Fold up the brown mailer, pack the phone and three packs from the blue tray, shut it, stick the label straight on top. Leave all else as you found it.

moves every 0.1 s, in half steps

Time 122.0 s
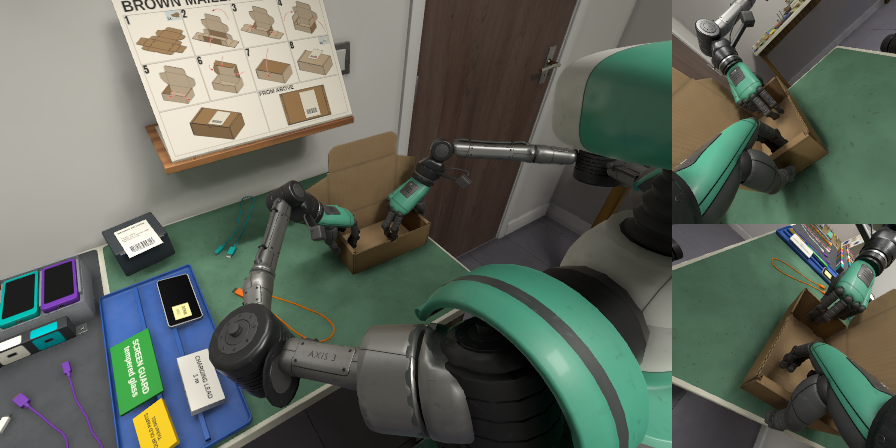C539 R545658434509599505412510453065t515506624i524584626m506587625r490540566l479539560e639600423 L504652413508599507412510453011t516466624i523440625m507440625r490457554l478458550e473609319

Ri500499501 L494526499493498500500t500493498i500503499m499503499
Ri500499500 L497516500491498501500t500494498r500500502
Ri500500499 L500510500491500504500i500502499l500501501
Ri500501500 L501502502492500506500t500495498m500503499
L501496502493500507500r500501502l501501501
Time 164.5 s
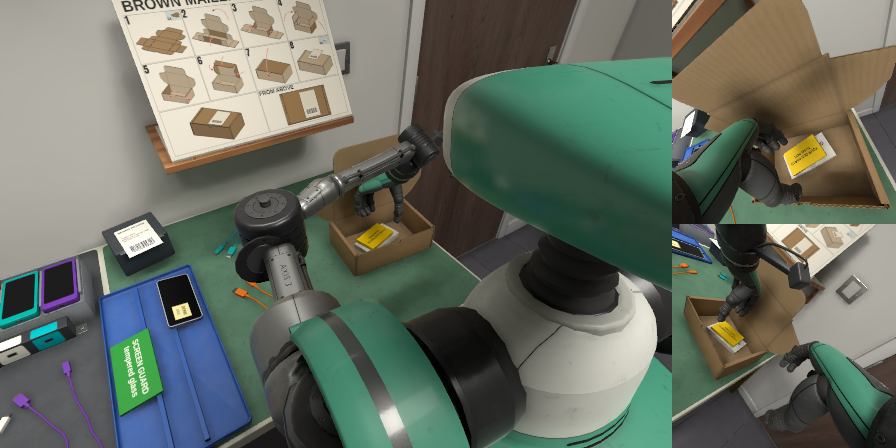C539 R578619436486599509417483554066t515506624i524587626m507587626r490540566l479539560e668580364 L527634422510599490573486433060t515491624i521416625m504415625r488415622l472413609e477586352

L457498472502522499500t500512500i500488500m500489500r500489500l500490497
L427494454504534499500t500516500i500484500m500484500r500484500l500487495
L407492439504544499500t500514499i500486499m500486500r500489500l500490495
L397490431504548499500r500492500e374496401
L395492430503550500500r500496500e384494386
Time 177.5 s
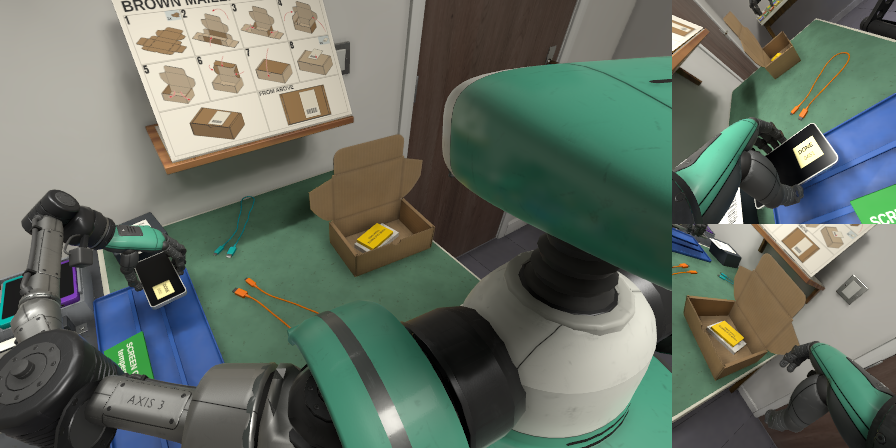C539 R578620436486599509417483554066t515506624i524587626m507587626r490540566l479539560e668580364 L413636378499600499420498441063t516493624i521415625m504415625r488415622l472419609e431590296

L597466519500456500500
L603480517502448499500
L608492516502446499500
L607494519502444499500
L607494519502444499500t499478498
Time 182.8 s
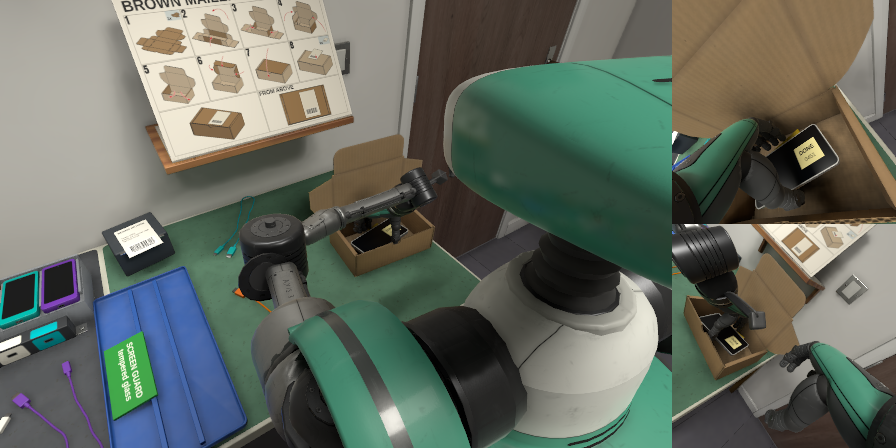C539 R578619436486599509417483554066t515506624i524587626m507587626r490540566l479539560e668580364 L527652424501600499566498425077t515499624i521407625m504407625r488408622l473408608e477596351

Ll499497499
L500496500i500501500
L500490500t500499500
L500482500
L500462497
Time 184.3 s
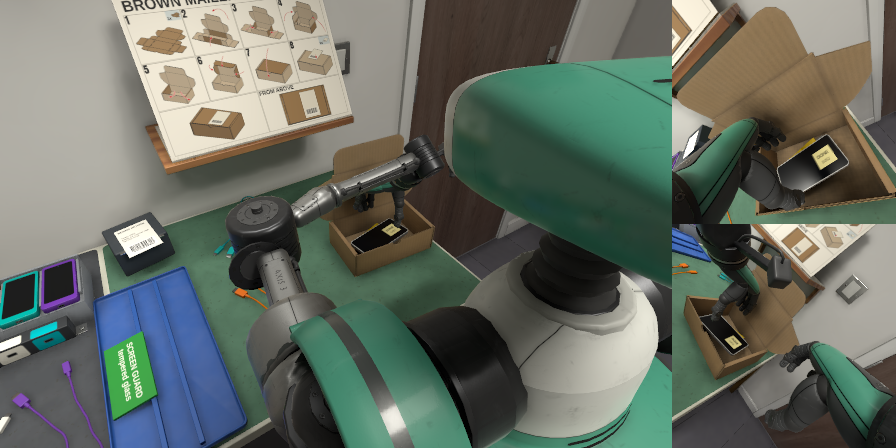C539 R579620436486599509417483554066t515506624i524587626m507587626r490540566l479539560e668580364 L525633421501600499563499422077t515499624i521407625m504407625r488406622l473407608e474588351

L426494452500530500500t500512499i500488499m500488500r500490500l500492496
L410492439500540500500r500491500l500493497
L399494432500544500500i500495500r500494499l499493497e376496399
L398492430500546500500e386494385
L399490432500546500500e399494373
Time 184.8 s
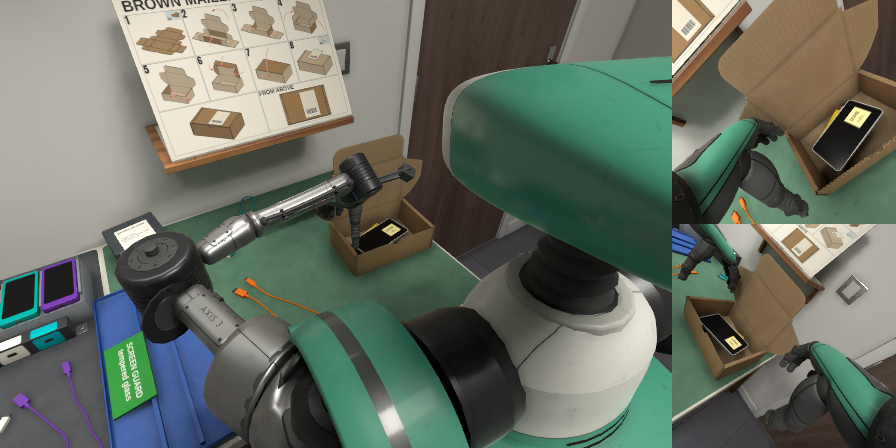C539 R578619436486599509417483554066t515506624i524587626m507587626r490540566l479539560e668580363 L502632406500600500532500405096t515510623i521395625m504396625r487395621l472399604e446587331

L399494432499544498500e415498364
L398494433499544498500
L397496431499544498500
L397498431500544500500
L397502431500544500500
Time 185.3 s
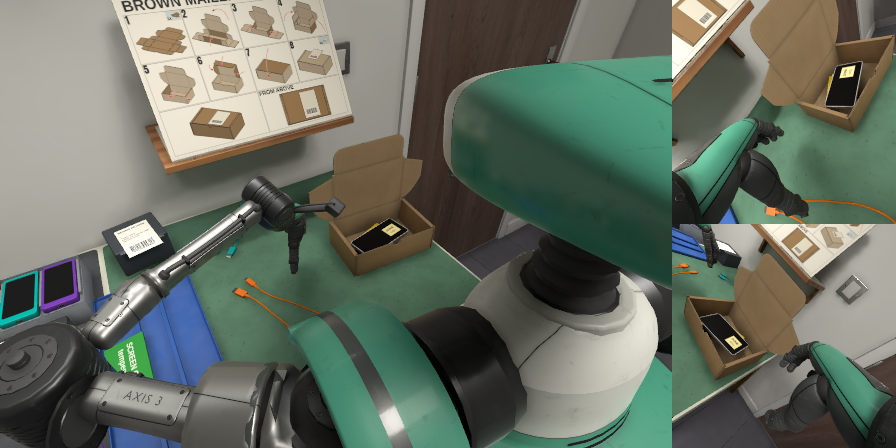C539 R578620436486599509417483554066t515506624i524587626m507587626r490540566l479539560e668580363 L477631389501600500493500400096t515510623i521396625m504396625r487395621l472399604e430586296

L398506430500542500500
L398510430500542500500
L399512432500542500500
L401516431500542500500
L401516431500542500500
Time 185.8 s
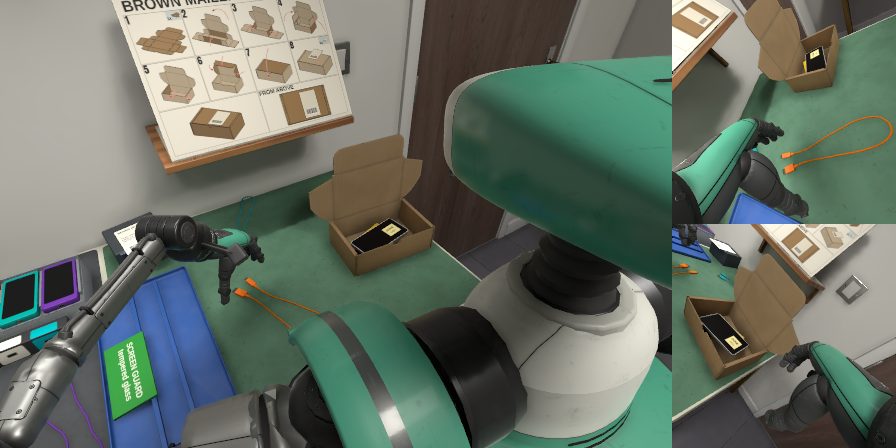C539 R578619436486599509417483554066t515506624i524587626m507587626r490540566l479539560e668580363 L452634371501600500458501409096t515510623i521396625m504396625r487395621l472399604e431585269

L403516430498542501500
L403516430498544501500
L403516430500544500500
L401514431500544500500
L403516430500542500500
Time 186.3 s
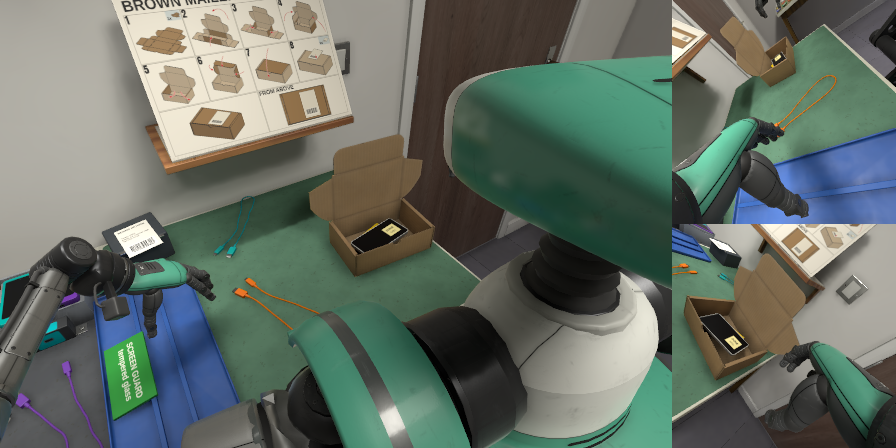C539 R578619436486599509417483554066t515506624i524587626m507587626r490540566l479539560e668580363 L427637354501600500428501431096t515510623i521396625m504396625r487395621l472399604e433583261

L404522431501542502500
L413530437500538503500
L444542459498526501500
L476550483
L495538496498504501500
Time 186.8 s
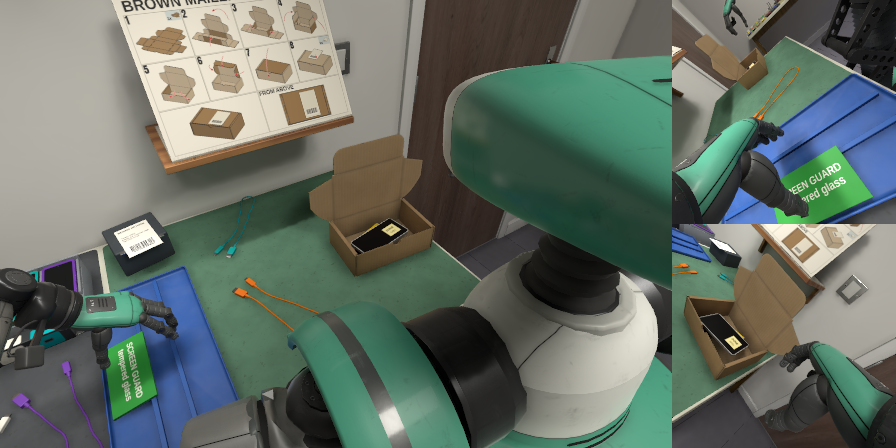C539 R578619436486599509417483554066t515506624i524587626m507587626r490540566l479539560e668580363 L412647343502600501415502448096t515510623i521396625m504396625r487395621l472399604e432585264

hold
hold
hold
hold
hold
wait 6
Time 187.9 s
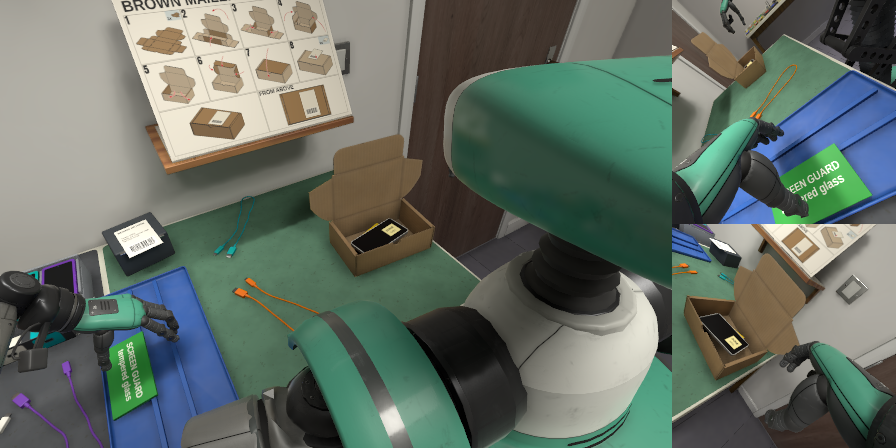C539 R578619436486599509417483554066t515506624i524587626m507587626r490540566l479539560e668580364 L412647343501600501414501448096t515510623i521396625m504396625r487395621l472399604e432586265

L501510502
L501520502
L503532500
L500536500
L500534500
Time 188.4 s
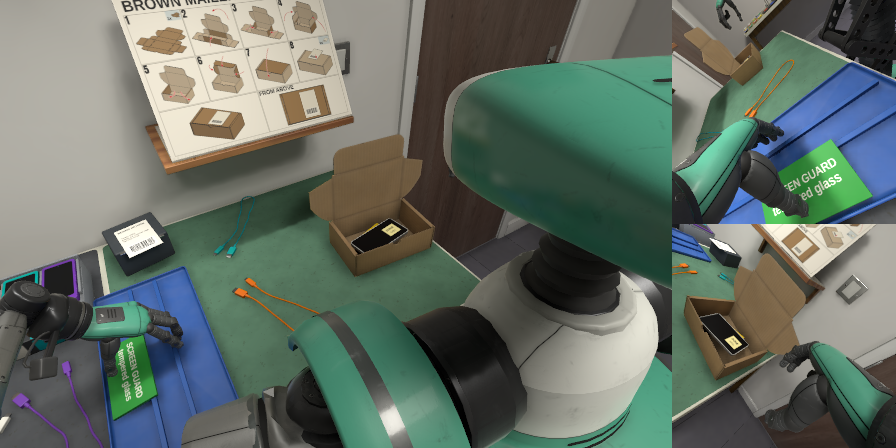C539 R578619436486599509417483554066t515506624i524587626m507587626r490540566l479539560e668580363 L412654343501600500414501448096t515510623i521396625m504396625r487395621l472399604e432587266

L500526500
L500518500
L502512499
L502508499499502498500
Lt501499501
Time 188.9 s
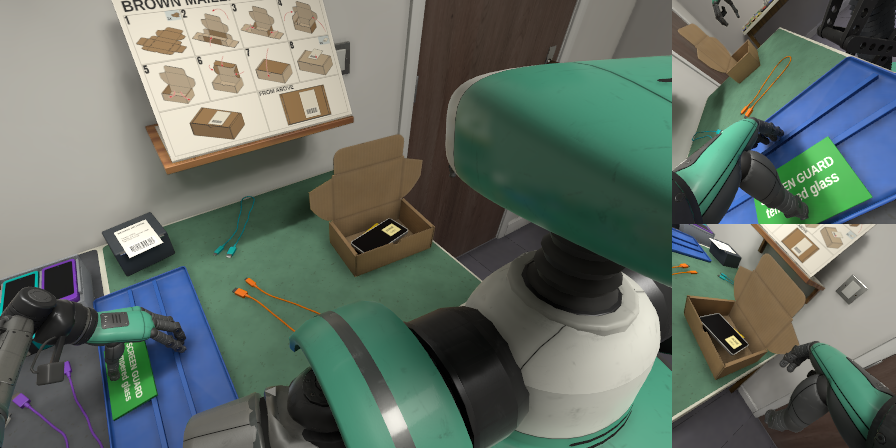C539 R579619436486599509417483554066t515506624i524587626m507587626r490540566l479539560e668580363 L412657344501600500414501449096t514512623i521396625m504396625r487395621l472399604e431588267

hold
hold
Lt501497501
Lt500495501i500507500m500506500r500507500l500504502
Lt500490501m500512500r500512500
Li500506500r500511500l500504502
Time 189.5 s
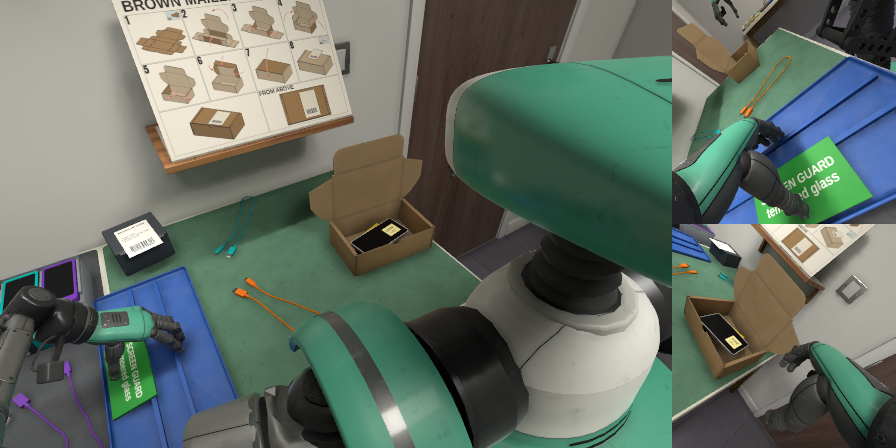C539 R579620436486599509417483554066t515506624i524587626m507587626r490540566l479539560e668580364 L412657344500600500414500449096t515511623i521400625m504400625r488401621l473403606e431588267

Lt500490502i500500501m500500501l500503502
Lt500491501m500499500
Lt500491501m500499500
Lt501493501r500499500l500498499
Lt501489502i500505501m500503500
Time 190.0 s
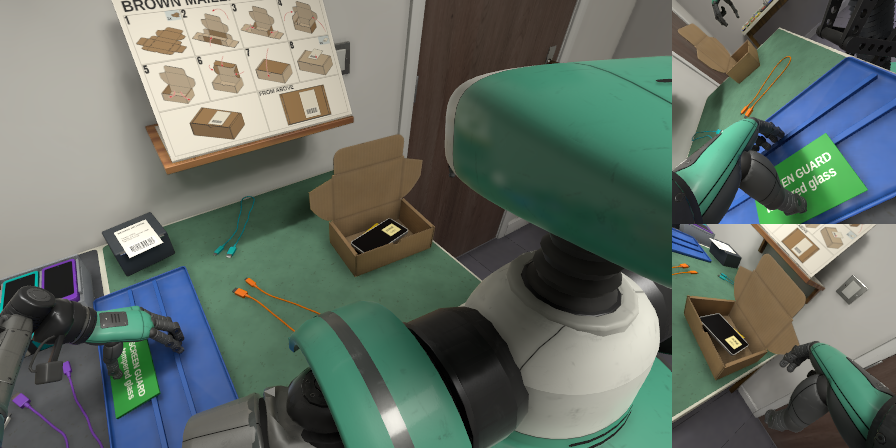C539 R578619435486599509417483554066t515506624i524587626m507587626r490540566l479539560e668580364 L412656343500600500414500449093t514506623i521398625m504398625r488407621l473406607e431588267

hold
Li500506501l500500501
Lm500503501
Lt501489502r500500501
Lr500501501
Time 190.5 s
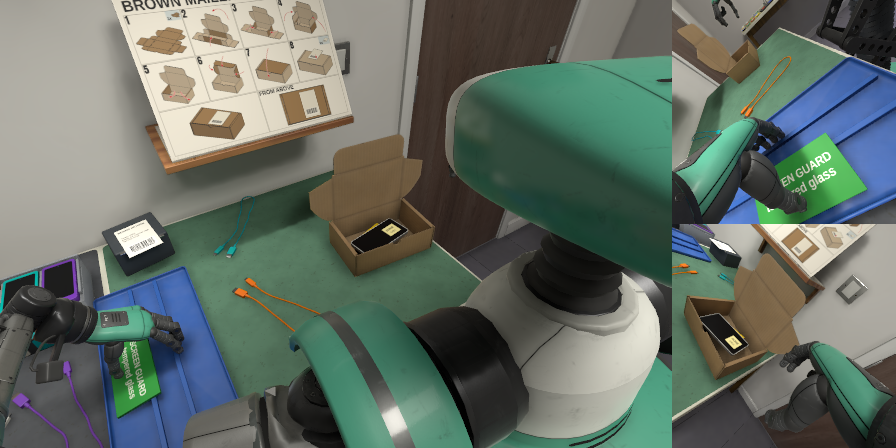C539 R579619435486599509417483554066t515506624i524587626m507587626r490540566l479539560e668580363 L412656344500600500414500449090t515505624i521400625m504400625r488405622l473406607e431588267

hold
Lr500501500
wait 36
L502510499
L503510500
L504510502
L504510502m500502500
L506510501
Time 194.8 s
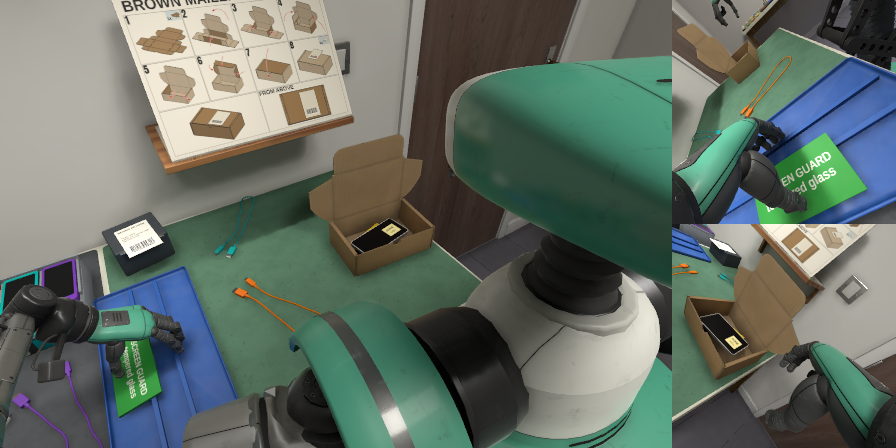C539 R579619435486599509417483554066t515506624i524587626m507587626r490540566l479539560e668580364 L413656344500600500414500449089t515505624i521402626m504401626r488406622l473406607e431588267

L506510501
L506510501
hold
L503510500
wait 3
L503504500t501490501
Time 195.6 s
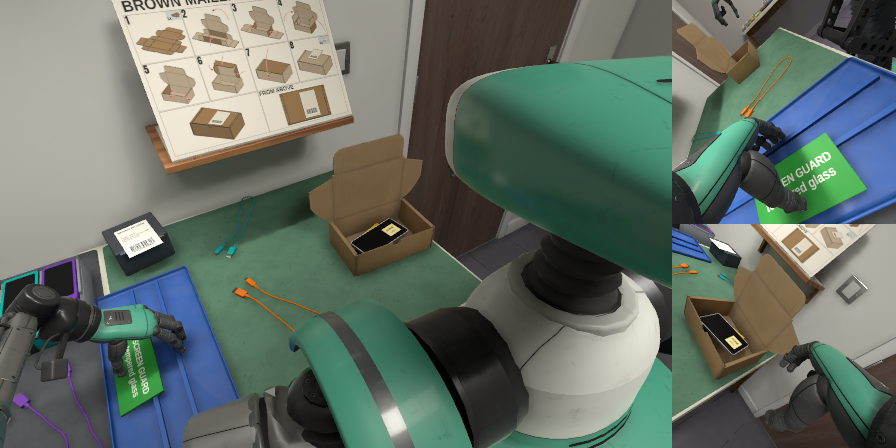C539 R579619435486599509417483554066t515506624i524587626m507587626r490540566l479539560e668580363 L413656344500600500414500449088t514505624i521402626m504402625r488406622l473406607e431588267

L502498499t501494501i500501500r500498500l499497499
L496486498502500496500t501499501i500499500m500499500r500495500l499495498
L488474494504500495500t500504500i500498500r500494500l499495498
L472468485504500492500
L463472480506500491500
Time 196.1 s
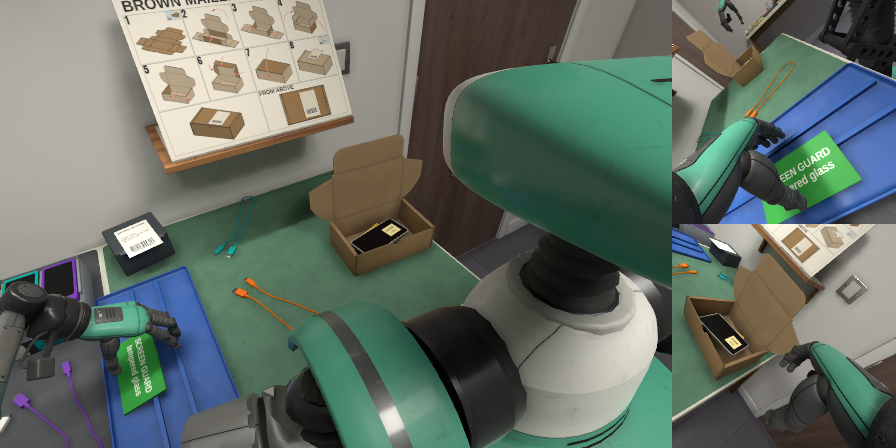C539 R578619436486599509417483554066t515506624i524587626m507587626r490540566l479539560e668580363 L411652343503600501414504449089t515505625i521401626m504401626r487401622l472401605e431587266

L471484484
L488496494502500496500
hold
hold
hold
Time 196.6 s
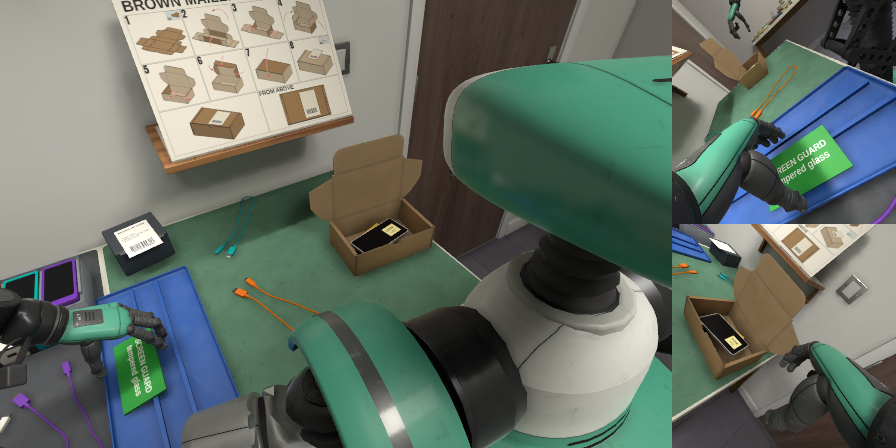C539 R578619436486599509417483554066t515506624i524587626m507587626r490540566l479539560e668580363 L407650341507600504414508449090t515506625i521401626m504401625r487400622l472401605e431588267

L502508499498498501500t500498500i500502500r500503500l501502501
L502518499498498504500t500492502i500503501m500502500
L504526499t500499500i500500499r500501500
L503526500t500496501i500501500m500501500r500501500
L503522500t500486501i500506501m500503500
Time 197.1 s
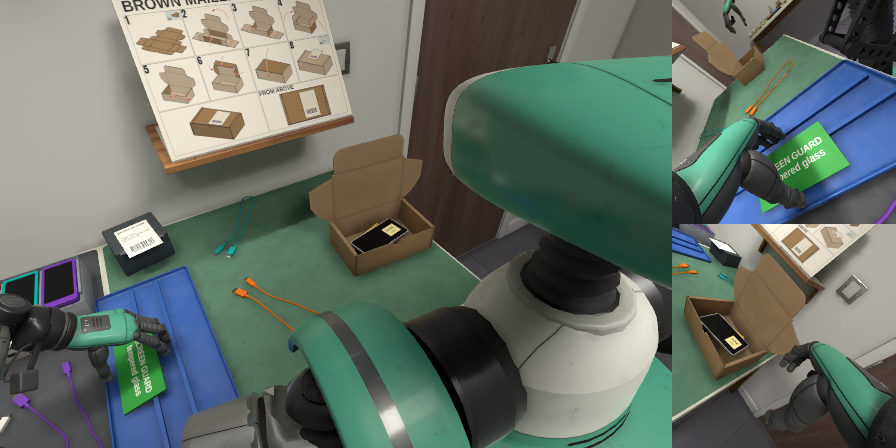C539 R578619436486599509417483554066t515506624i524587626m507587626r490540566l479539560e668580363 L408655341505600503415506448083t515501626i521403626m504402625r488403622l472403606e431588267

L500516500t500502499i500501500m500501500
Lt500499500i500501500m500502500
Lr500504500l500503501
L500500500t500496500i500502500m500502500r500500499l499500500
Lt500495500i500503500m500502500r500499500l500499500
Lt500504499i500498499m500499500
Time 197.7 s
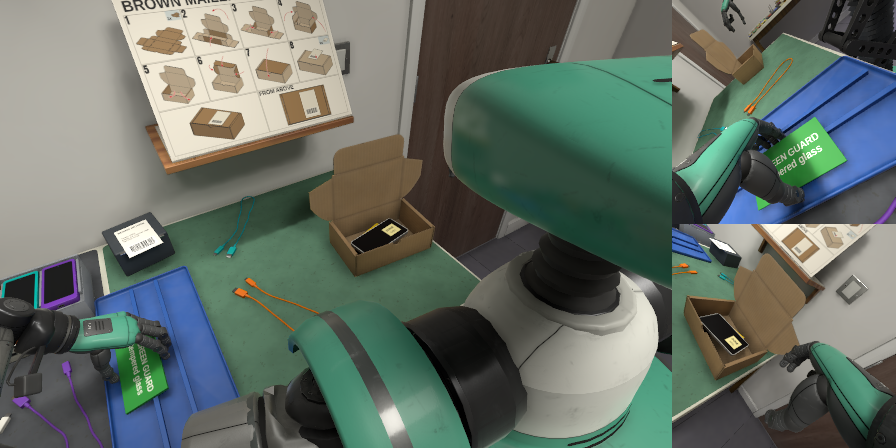C539 R578619436486599509417483554066t515506624i524587626m507587626r490540566l479539560e668580363 L408657341505600503415506448074t515496626i521407626m504406625r488404621l472403606e431589267

Lt501500500i500501500m500503500r500506500l501505502
Lt500494500i500504500m500504500l500506502
Lm500505500r500506500
Lt500506499i500499500m500501500r500501500l500502501
Lt500504500
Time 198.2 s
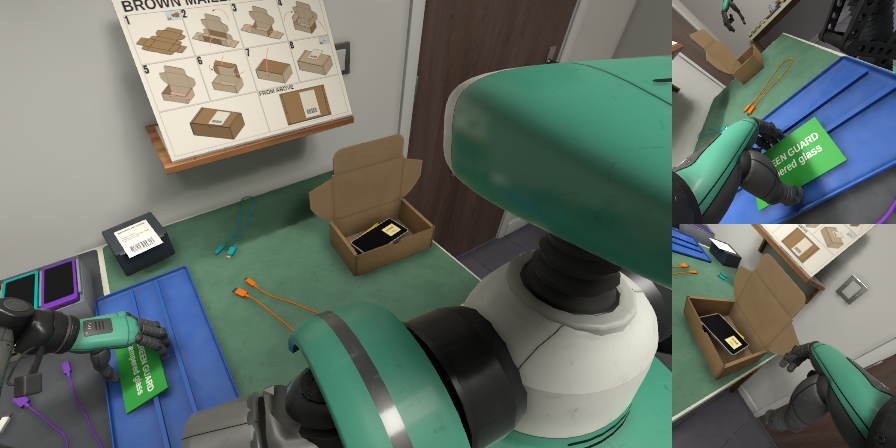C539 R578619436486599509417483554066t515506624i524587626m507587626r490540566l479539560e668580363 L408657341505600503415506448072t515496625i521408626m504409626r488409621l473412610e431589267

Lt500498500i500501500m500501500r500501500
Lt500490500i500505500m500503500r500502500
Lt500490500
Lt500492500i500504500m500504500r500502500
Lt500492500i500504500m500504500r500502500l500501500
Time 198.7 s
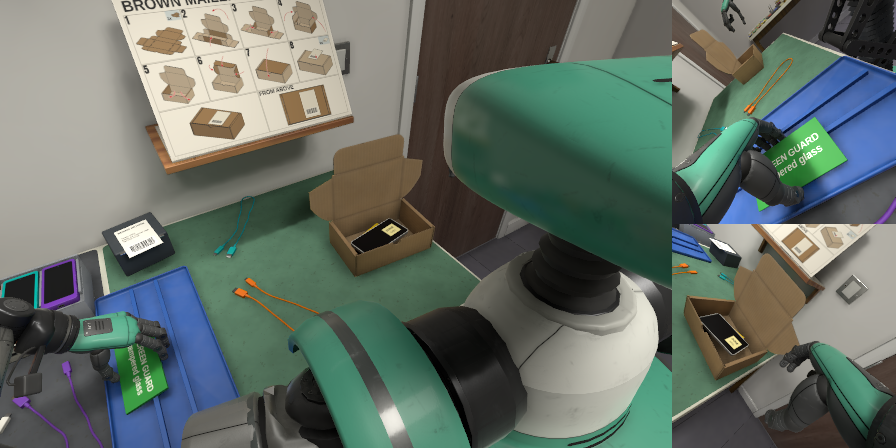C539 R578619436486599509417483554066t515506624i524587626m507587626r490540566l479539560e668580363 L408657341505600503415506448070t515495625i521410626m504410626r488410621l473411609e431589267

Lt500491500i500505500m500505500l500502500
Lr500503500
L500494500
L500484500t500490500m500504499l500501500
L500464500i500505500m500504499
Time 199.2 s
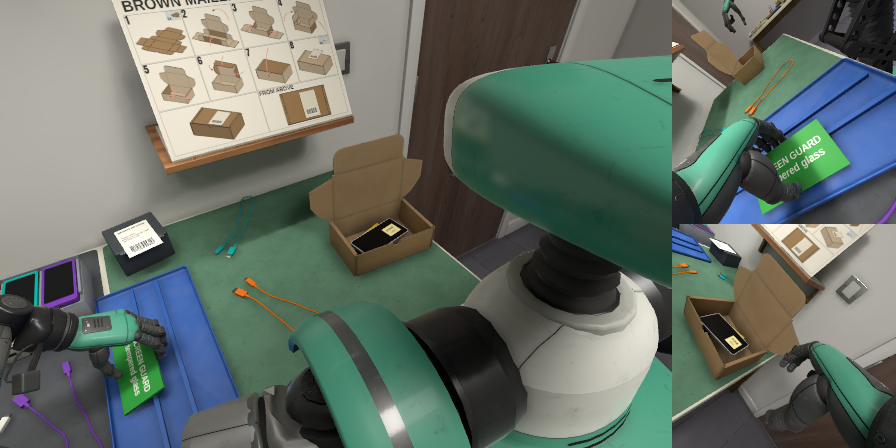C539 R578620436486599509417483554066t515506624i524587626m507587626r490540566l479539560e668580363 L408655341505600503415506448058t515487625i521414626m504414625r488412621l473413609e431588267

L500448500t500493499i500506500m500505500r500502500l500504500
L500444500t500493499i500507500m500506500l500506500
L500454500t500501500i500501500m500501501r500502500l500501500
L500476500t500498500i500504500m500505500r500505500l499504500
Lt500498500i500505500m500505500r500505500l500504500
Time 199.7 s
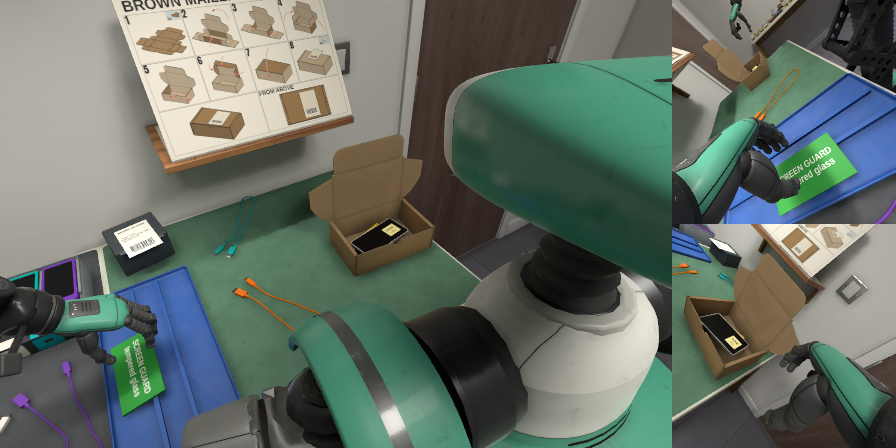C539 R578619436486599509417483554066t515506624i524587626m507587626r490540566l479539560e668580363 L408644341505600503415506448047t515482625i521420626m504420625r488417621l472419609e432586265

L500500500i500505500r500505500l500504500
Lt500497500i500506500m500505500r500505500l500504500
Lt500497500i500506500m500505500r500505500l500504500
Lt500497500i500507500m500505500r500505500l500504500
Lt500496500i500507500m500505500r500505500l500504500
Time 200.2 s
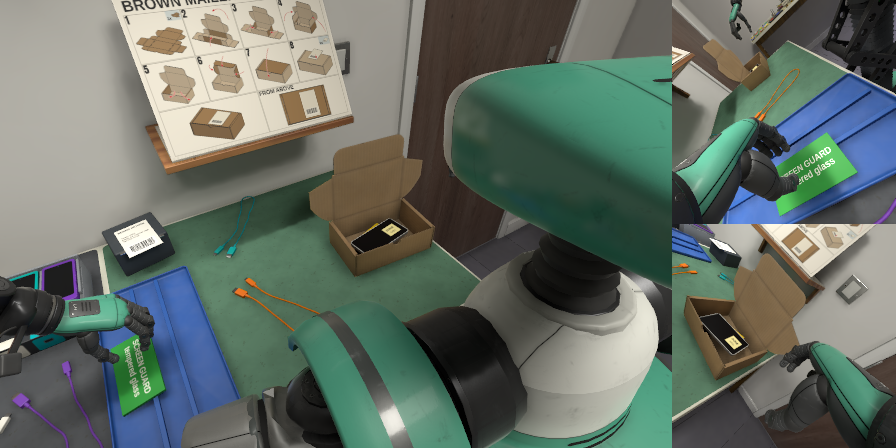C539 R578619436486599509417483554066t515506624i524587626m507587626r490540566l479539560e668580363 L408644341505600503415506448033t515477624i521430626m504428625r488424621l473426609e432586265

Lt500496500i500507500m500505500r500505500l500504500
Lt500496500i500507500m500505500r500505500l500505500
Lt500496500i500507500m500505500r500505500l500505500
Lt500496500i500507500m500505500r500505500l500505500
Lt500495500i500507500m500505500r500505500l500505500
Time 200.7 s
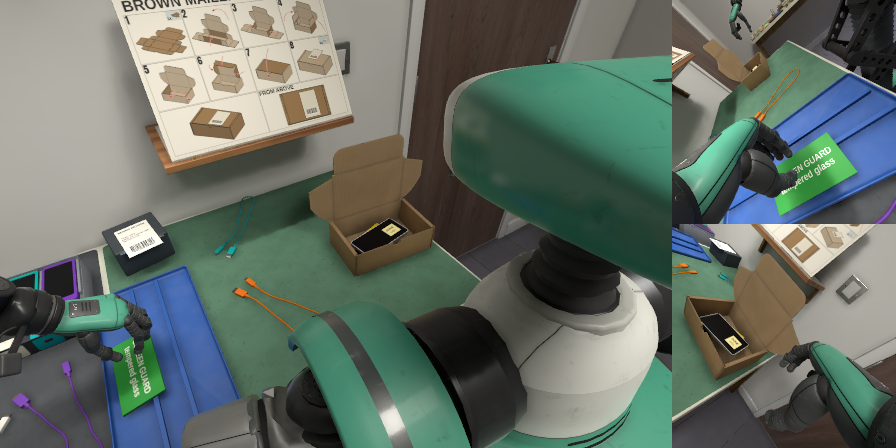C539 R578619436486599509417483554066t515506624i524587626m507587626r490540566l479539560e668580363 L408645341505600503415506448018t515472625i521441626m504436625r488432621l472433609e432586265

Lt500495500i500507499m500505500r500505500l500505500
Lt500495500i500507499m500505500r500505500l500506500
Lt499495500i500505500m500505500r500505500l500506500
Lt499495500i500503500m500505500r500505500l500506500
Lt500495500m500505500r500505500l500506500
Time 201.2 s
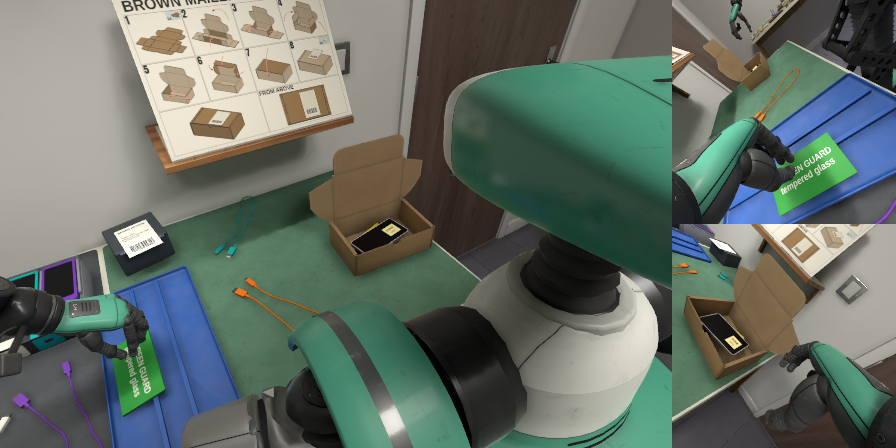C539 R578619436486599509417483554066t515506624i524587626m507587626r490540566l479539560e668580363 L408645341505600503415506448003t515464625i521449626m504444626r488440621l472442609e432586265

L500500500t500503500i500490500m500496500r500499500l500495500
L500504500t500510500i500484500m500489500r500492500l500492500
L500512500t500516500i500480500m500484500r500490500l499485500
L499518498t500518500i500481500m500483500r500487500l500486500
L499522498502498499500t500518500i500481500m500482500r500485500l500482500
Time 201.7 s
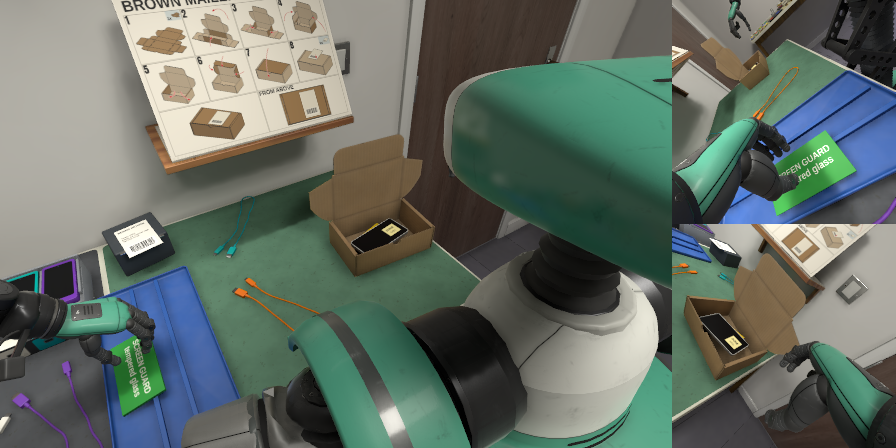C539 R578619436486599509417483554066t515506624i524587626m507587626r490540566l479539560e668580363 L408647341505600503415506448039t515480625i521426626m504426626r488428622l472427610e431587266

L500522500t500518500i500482500m500483500r500480500l500481499
L500522500t500518500i500482500m500482500r500480500l500481497
L500522500500498500500t500514500i500487500m500487500r500485500l501487497
L499522498r500492500
L500518497l501497499
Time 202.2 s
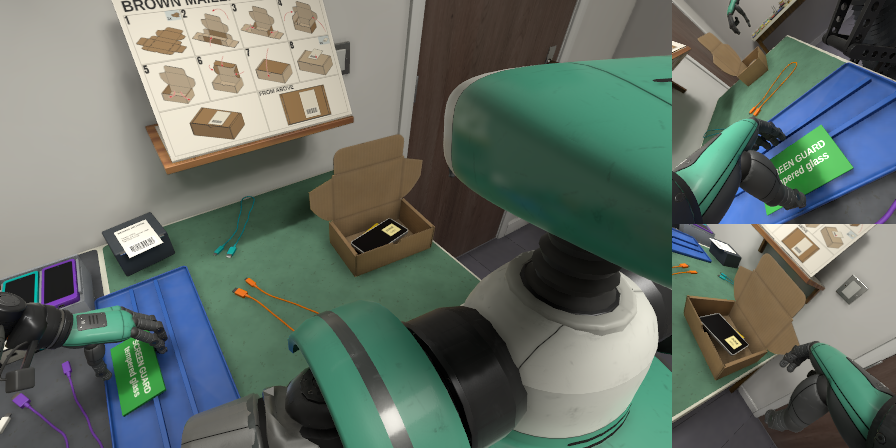C539 R578619436486599509417483554066t515506624i524587626m507587626r490540566l479539560e668580363 L408653341506600503416507447082t515502625i521405626m504405626r488405622l472404607e431588266

L500512500502500499500
L500508500
L500508500
L500510500
L503512500
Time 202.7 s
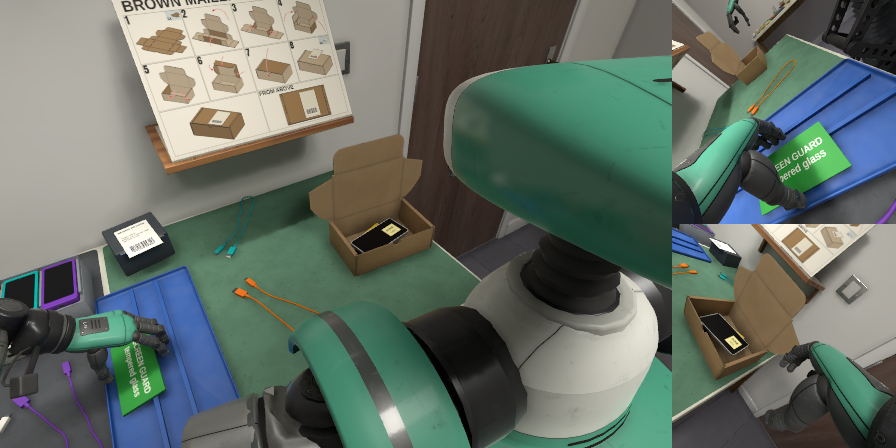C539 R578619436486599509417483554066t515506624i524587626m507587626r490540566l479539560e668580363 L408655341506600504416508447082t515502625i521404626m504405626r488404622l473403606e431588267

L504510502
L504506502
L505504504
Lt500499500
Lt500499499
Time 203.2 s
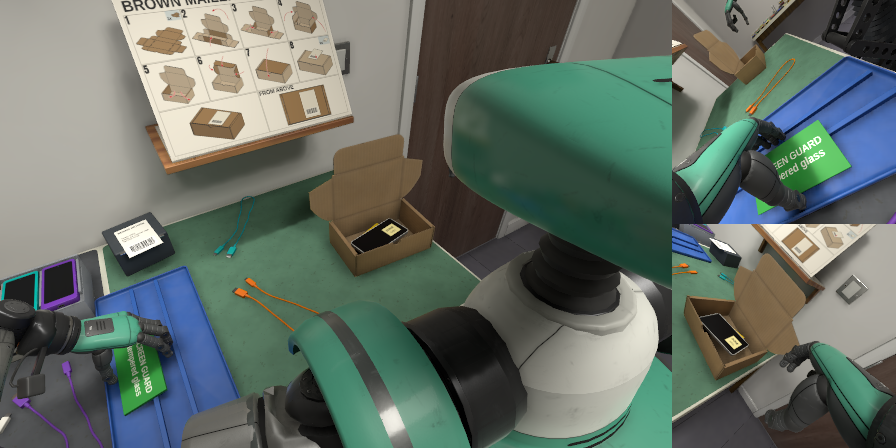C539 R578619436486599509417483554066t515506624i524587626m507587626r490540566l479539560e668580364 L409657342506600504416507447083t515503625i521404626m504405626r488404622l473403606e431589267

hold
hold
hold
Lt500496500m500501500r500501500l500501501
Lt500492501i500503500m500505500r500504500l500504502
hold
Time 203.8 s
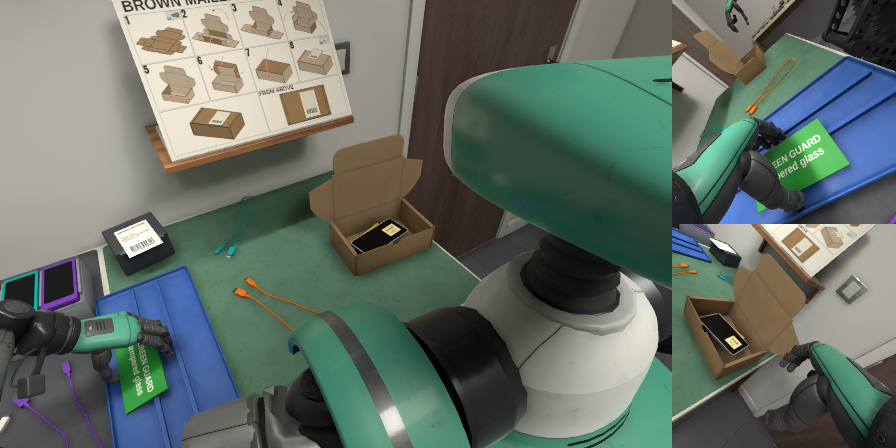C539 R578619436486599509417483554066t515506624i524587626m507587626r490540566l479539560e668580363 L409657342506600504416507447078t515499624i521405626m504406626r488406622l473405607e431589267

Lt500493501i500503500m500505500r500504500l500502501
Lt500499500i500503500m500505500r500504500l500503501
Lt500501500i500503500m500500499r500504500l500503501
Li500503500m500499500r500499500l500503501
Li500503500l500506501
